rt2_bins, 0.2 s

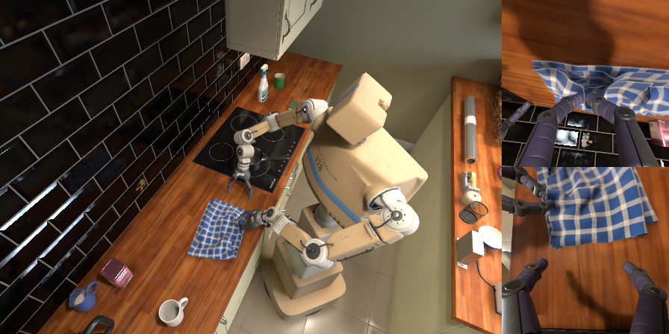R 376 -263 969, 27 40 -88, 63 -76 -15, 110, tips 0 -63 146, 0 63 147. L 418 -121 953, 52 -49 -70, 56 81 -16, 0, tips 0 7 147, 0 -8 148. Camera 625 515 2165, -24 -60 -77, -94 34 3

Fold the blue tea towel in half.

0 128 128 128 128 128 128 33 128 128 128 128 128 128 129 128 127 128 128 128 252 128 142 131 128 112 132
